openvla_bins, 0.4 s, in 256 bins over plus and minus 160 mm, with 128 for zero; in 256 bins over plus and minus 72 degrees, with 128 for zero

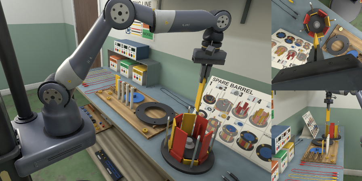R 274 -44 695, -4 89 45, -99 -9 9, 5. Base. Camera 605, 4 -89 -45

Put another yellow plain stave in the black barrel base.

129 129 127 128 128 128 0 129 66 128
